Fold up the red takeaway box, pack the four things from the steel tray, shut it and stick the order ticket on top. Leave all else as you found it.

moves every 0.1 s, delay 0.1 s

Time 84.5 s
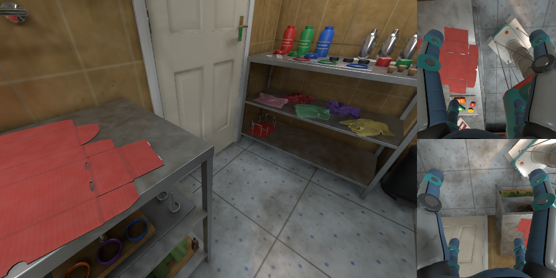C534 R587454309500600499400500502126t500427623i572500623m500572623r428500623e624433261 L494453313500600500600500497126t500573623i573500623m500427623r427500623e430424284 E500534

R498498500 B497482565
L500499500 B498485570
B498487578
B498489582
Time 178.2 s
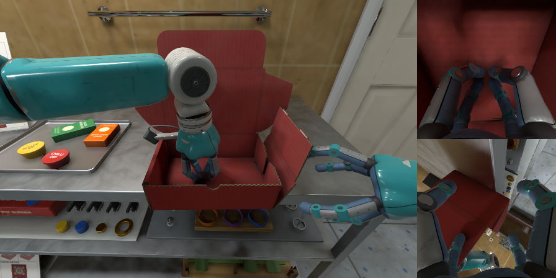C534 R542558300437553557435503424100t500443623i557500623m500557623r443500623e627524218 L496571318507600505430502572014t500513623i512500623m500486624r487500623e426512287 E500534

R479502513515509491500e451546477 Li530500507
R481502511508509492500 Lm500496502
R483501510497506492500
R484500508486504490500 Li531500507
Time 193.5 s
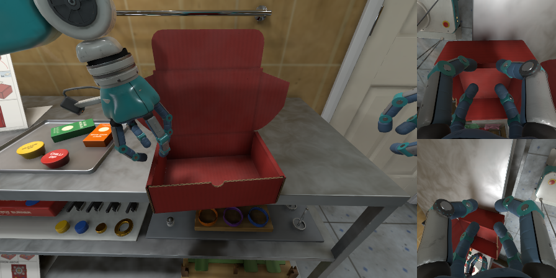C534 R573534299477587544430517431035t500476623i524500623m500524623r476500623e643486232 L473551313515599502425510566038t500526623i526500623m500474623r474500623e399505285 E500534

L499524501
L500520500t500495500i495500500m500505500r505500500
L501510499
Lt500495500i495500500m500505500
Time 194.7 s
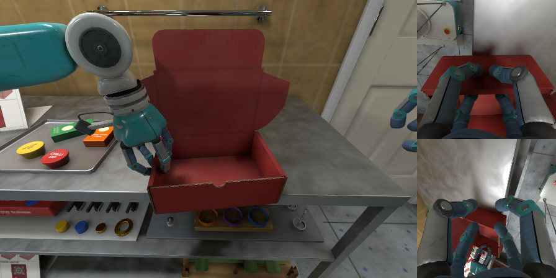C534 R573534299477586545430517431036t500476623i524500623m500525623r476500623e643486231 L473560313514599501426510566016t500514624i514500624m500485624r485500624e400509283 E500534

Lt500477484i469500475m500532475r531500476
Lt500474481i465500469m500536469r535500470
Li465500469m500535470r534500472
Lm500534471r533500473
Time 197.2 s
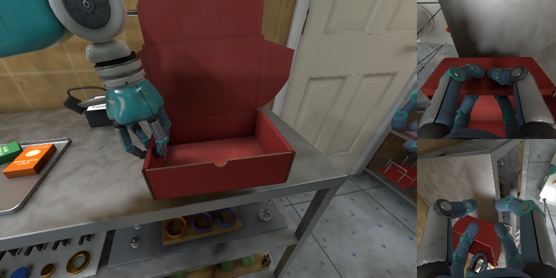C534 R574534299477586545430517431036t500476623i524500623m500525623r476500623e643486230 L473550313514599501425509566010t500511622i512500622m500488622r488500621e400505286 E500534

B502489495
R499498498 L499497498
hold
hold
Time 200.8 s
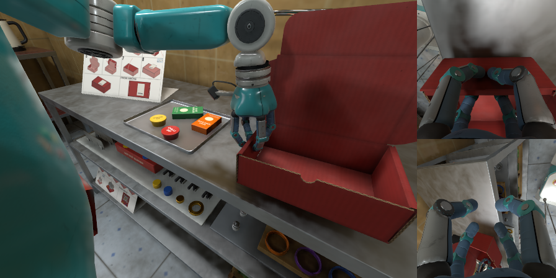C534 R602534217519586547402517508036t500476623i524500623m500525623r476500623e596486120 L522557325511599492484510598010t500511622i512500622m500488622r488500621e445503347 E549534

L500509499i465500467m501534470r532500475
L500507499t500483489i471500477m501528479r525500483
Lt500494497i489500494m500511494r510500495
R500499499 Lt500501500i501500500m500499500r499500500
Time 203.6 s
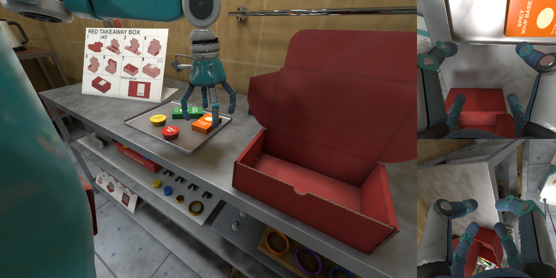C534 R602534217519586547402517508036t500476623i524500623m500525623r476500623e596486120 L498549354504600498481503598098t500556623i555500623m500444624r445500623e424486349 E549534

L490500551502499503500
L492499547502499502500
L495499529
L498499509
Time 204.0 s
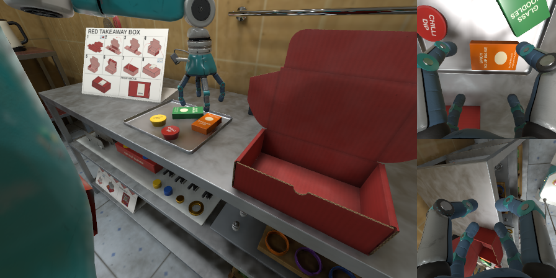C534 R602534217519586547402517508036t500476623i524500623m500525623r476500623e596486120 L494550375501600500480501598098t500556623i556500623m500444624r444500623e427485350 E549534

L500499500
hold
hold
hold
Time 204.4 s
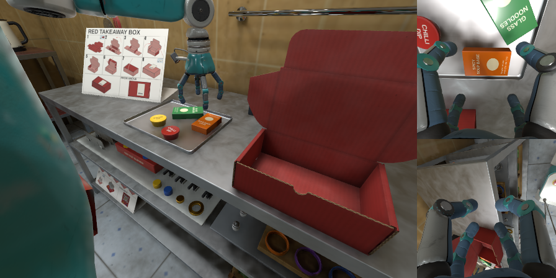C534 R602534217519586547402517508036t500476623i524500623m500525623r476500623e596486120 L494550376501600500480500598098t500556623i556500623m500444624r444500623e427485350 E549534

L506516496500501501500
L512532493
L512535493
L508530495
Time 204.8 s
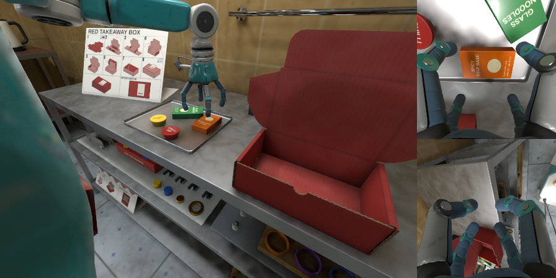C534 R602534217519586547402517508036t500476623i524500623m500525623r476500623e596486120 L497559374500600500481500598098t500556623i556500623m500444624r444500623e431492349 E549534

L503526497501501500500
L500522499
L498516499t500495501i496500500m500503500r504500500
L497515499t500487501i489500500m500511500r511500500
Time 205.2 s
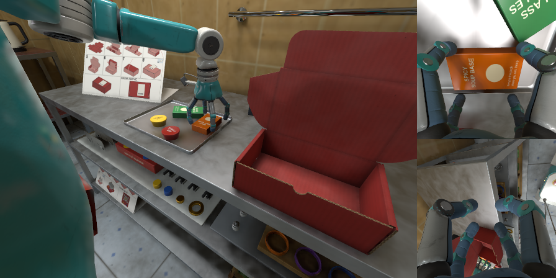C534 R602534217519586547402517508036t500476623i524500623m500525623r476500623e596486121 L500567374500600504482496598099t500556622i556500623m500444624r444500623e433496350 E549534

Li489500500r511500500
Li490500500m500510500r510500500
Lt500489501i503500500m500499500r505500500
Lt500499501i497500500m500502500r502500500
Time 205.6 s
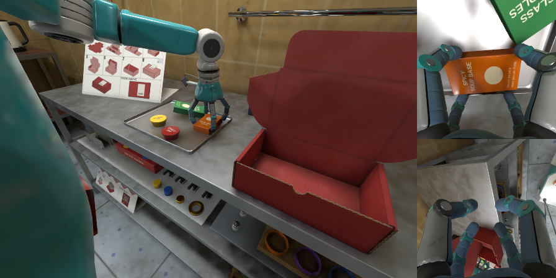C534 R602534217519586547402517508036t500476623i524500623m500525623r476500623e596486120 L500567374500600506483494598087t500553622i548500623m500452624r455500623e433496349 E549534

Lt500495501i491500499m500508499r506500499
Lt500492501i486500499m500513499r510500499
L494511497
L494505497
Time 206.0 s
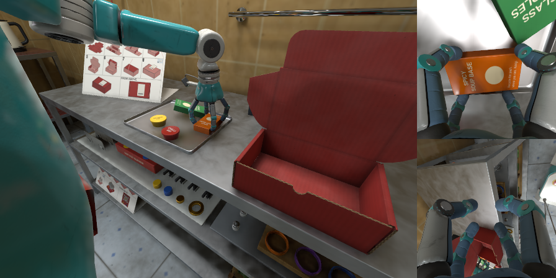C534 R602534217519586547402517508036t500476623i524500623m500525623r476500623e596486120 L500567374501600506483494598086t500553622i548500623m500454623r459500623e433496349 E549534

L494496497494498501500m500510499r507500499
L495484497
L498473499
L499478500t500498500
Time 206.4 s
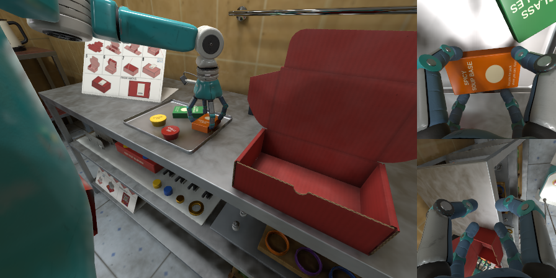C534 R602534217519586547402517508036t500476623i524500623m500525623r476500623e596486120 L499563373499600502482498598078t500546623i547500623m500454623r464500622e432492349 E549534

Lr501500500
L500497500
hold
hold
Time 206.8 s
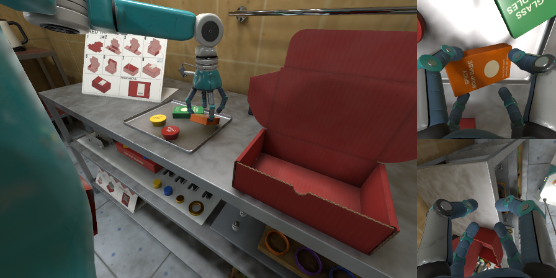C534 R602534217519586547402517508036t500476623i524500623m500525623r476500623e596486120 L499559373499600501481499598077t500545623i547500623m500454623r466500622e432492350 E549534

L495503496507500495500
L491507491514500491500
L489508488516500490500
L490508488515500489500
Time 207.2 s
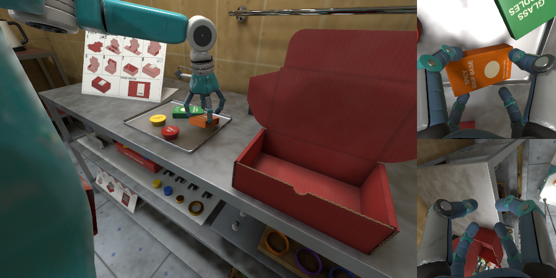C534 R602534217519586547402517508036t500476623i524500623m500525623r476500623e596486120 L497561371508599514481488597077t500545623i547500623m500454623r466500622e422491347 E549534

L491509489512500491500
L492508491508500494500
L496507495504500497500
L498507498i490500499
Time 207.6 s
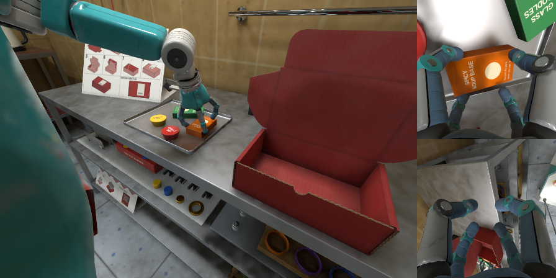C534 R602534217519586547402517508036t500476623i524500623m500525623r476500623e596486120 L493565368520593530478475594078t500545623i546500623m500454623r466500622e415491345 E549534

L499506499500500500500t500502500i495500500m500506500r495500501
Lt500507500i503500500m500498500r486500501
Lt500509500i508500500m500492500r481500501
L499503499t500508500i508500500m500491500r484500500
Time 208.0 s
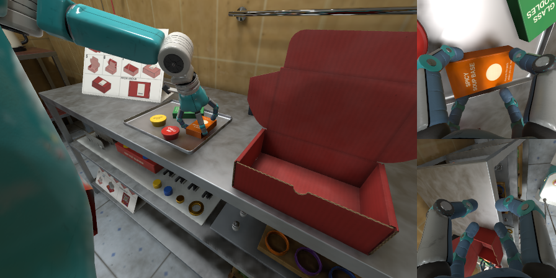C534 R602534217519586547402517508036t500476623i524500623m500525623r476500623e596486120 L493566368520593530478474594083t500549623i548500623m500452623r458500623e415492344 E549534

Li507500500m500492500
Li503500500m500497500
Li502500500
hold
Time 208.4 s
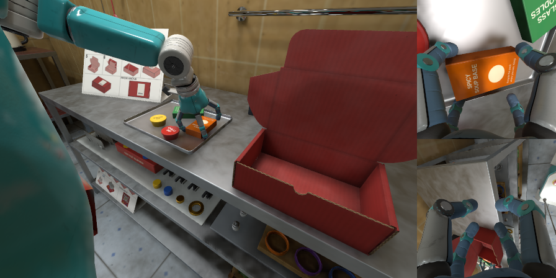C534 R602534217519586547402517508036t500476623i524500623m500525623r476500623e596486120 L493567367520593530478474594097t500555623i554500623m500445623r446500623e415492344 E549534

hold
hold
Li502500500
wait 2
L500500501494499504500t500501500i503500500r499500500
L501502502488499507500
L502502503487499508500
L502502502487498508500i499500500r499500500
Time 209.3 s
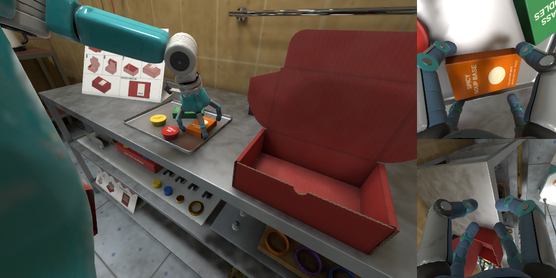C534 R602534217519586547402517508036t500476623i524500623m500525623r476500623e596486120 L493568368513597520479483596097t500555623i557500623m500445623r445500623e420493346 E549534

L502503502486498509500i499500500
L502504501487499508500m500499500
L502502501492499504500
L501499500
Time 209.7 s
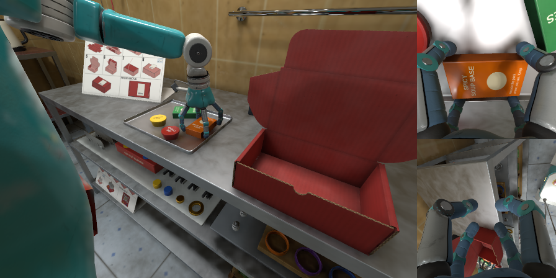C534 R602534217519586547402517508036t500476623i524500623m500525623r476500623e596486120 L494570368500600501478499597096t500556623i556500623m500446623r445500623e428495348 E549534

L500498499500500500500m500497500
Lt500496500i496500500m500503500r504500500
Lt500488500i488500500m500511500r512500500
Li488500500r512500500
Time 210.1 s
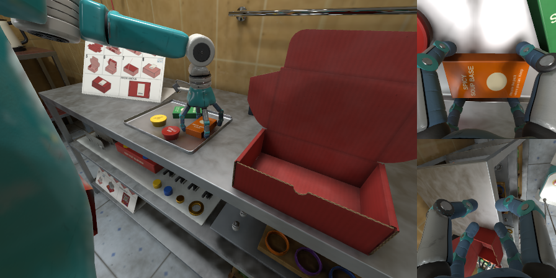C534 R602534217519586547402517508036t500476623i524500623m500525623r476500623e596486120 L494570368500600500478500597093t500554623i554500623m500447623r446500623e428495348 E549534

Lt500491500i490500500m500504500r505500500
Lt500504500i498500500m500502500
Lt500501500i493500500m500508500r508500500
Lt500497500i490500500m500513499r513500499
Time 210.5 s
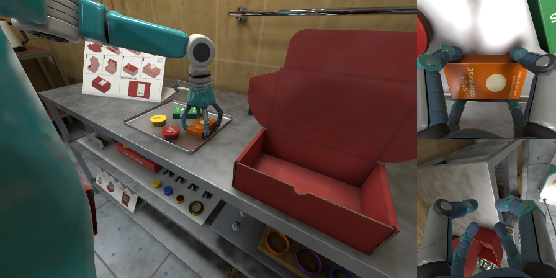C534 R602534217519586547402517508036t500476623i524500623m500525623r476500623e596486120 L494570368500600500478500597084t500549624i548500623m500452623r451500623e428495348 E549534

Lm500512499r512500499
Lt500494499i490500499m500510499r509500499
hold
L500497500
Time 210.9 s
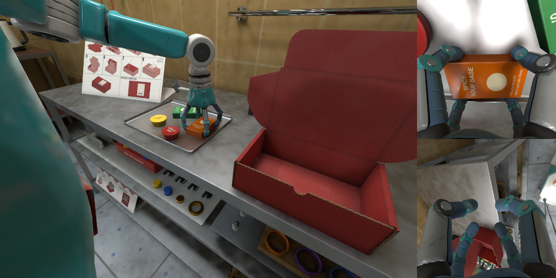C534 R602534217519586547402517508036t500476623i524500623m500525623r476500623e596486120 L494570368500600500478500597082t500549623i547500623m500454623r454500623e428495348 E549534

L500491500
L500483500i490501499r508501499
L500474499
L499470499
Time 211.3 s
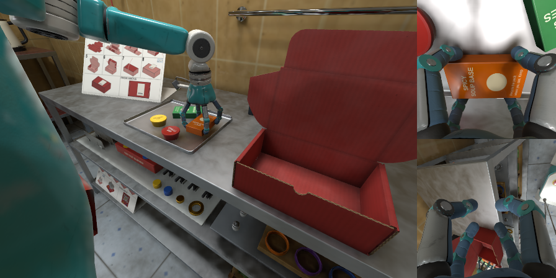C534 R602534217519586547402517508036t500476623i524500623m500525623r476500623e596486120 L494565368500600500478500597081t500549623i547500623m500454623r454500623e427492348 E549534

L499479499
Li490501499r508501499
L500498500i490501499r508501499
Li490501499r508501499
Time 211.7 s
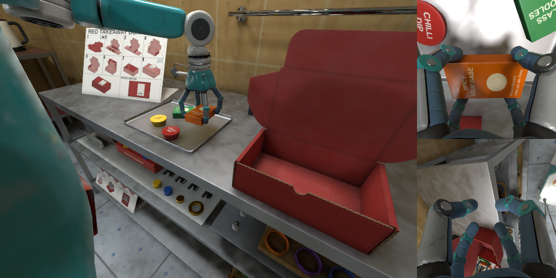C534 R602534217519586547402517508036t500476623i524500623m500525623r476500623e596486120 L494558368500600500478500597081t500549623i547500623m500454623r454500623e426489349 E549534

Li490502500r508502500
Li490502500r508502500
L502495488i490502500r508502500
L507488468t500496500i490502499r508502499
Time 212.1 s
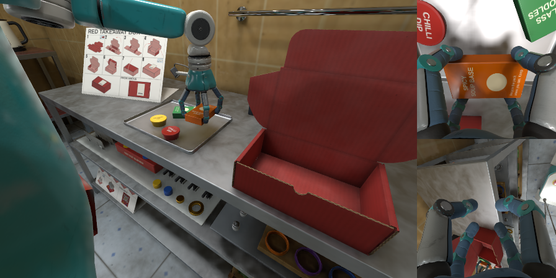C534 R602534217519586547402517508036t500476623i524500623m500525623r476500623e596486120 L494558368500600500477500597081t500549623i547500623m500454623r454500623e426489349 E549534

L512483455500501500500i490502499m501510499r508502499
L515482452i490502499m501510499r508502499
L518483453500501499500t500495500i490502499m501510499r508502499
L521485454i490502499m501509499r508502499
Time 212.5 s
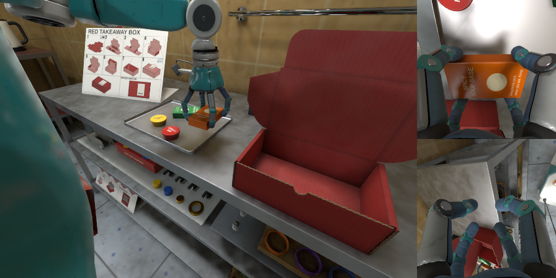C534 R602534217519586547402517508036t500476623i524500623m500525623r476500623e596486120 L500552349501600500479500598082t500549623i547500623m500454623r454500623e429490350 E549534

L526486457i490503499m501509499r508503499
L532488460500501500500i490503499m501509499r508503500
L537491463499502500500i490503499m501509499r508503500
L540493467i490503499m501509499r508503499
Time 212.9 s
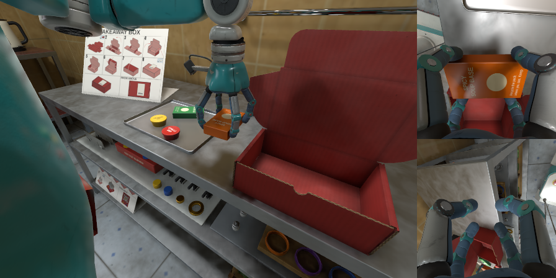C534 R602534217519586547402517508036t500476623i524500623m500525623r476500623e596486120 L512546330501600501480500598082t500549623i547500623m500454623r454500623e445495350 E549534

L542494469500501500500i490503499m501509499r508503499
L543495470500501500500i490503499m501509499r508503499
L544497471500502500500i490503499m501509499r508503499
L544499473i490503499m501509499r508503499
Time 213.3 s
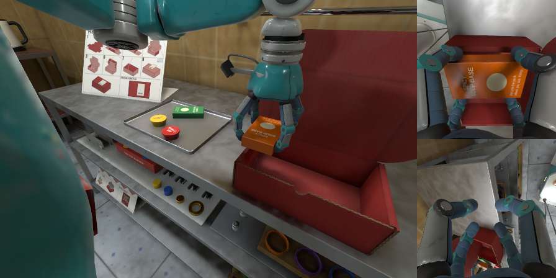C534 R602534217519586547402517508036t500476623i524500623m500525623r476500623e596486120 L531545316501600500482500598082t500549623i547500623m500454623r454500623e468499345 E549534

L545500474499501500500i490503499m501509499r507503499
L545501476499501500500i490503499m501508499r507503499
L537509482500501500500i490503499m501508499r507503500
L523523489t500494500i490503499m501508499r508503500
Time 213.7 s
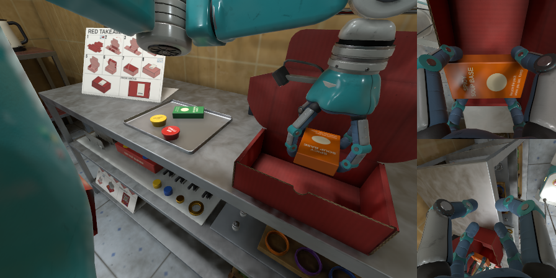C534 R602534217519586547402517508036t500476623i524500623m500525623r476500623e596486120 L550546305500600500484500599082t500549623i547500623m500454623r454500623e487500336 E549534

L510536495i490503499m501508499r508503500
L502545499i490503499m501508499r508503499
L499542500i490503499m501508499r508503499
L498530500i490503500m501508500r508503500
